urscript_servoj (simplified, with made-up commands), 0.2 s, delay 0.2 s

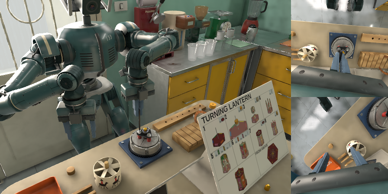R joints 70 45 -52 99 -101 115 -102, 472 -246 976, 0 1 -100, 50 86 1, 68. L joints 102 4 -93 70 -78 92 -124, 495 -33 993, 0 0 -100, 16 99 0, 5. Torso joints 349. Base. Camera 1049 -415 1456, -69 52 -51, 60 80 1
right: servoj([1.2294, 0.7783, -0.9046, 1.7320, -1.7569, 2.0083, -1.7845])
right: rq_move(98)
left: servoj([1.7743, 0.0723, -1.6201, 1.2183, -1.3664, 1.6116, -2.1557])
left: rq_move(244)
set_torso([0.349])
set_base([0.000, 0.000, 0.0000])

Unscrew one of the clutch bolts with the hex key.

left: servoj([1.7570, 0.0790, -1.6055, 1.2257, -1.3893, 1.6169, -2.4630])
left: rq_move(255)
set_base([0.000, 0.000, -0.0001])
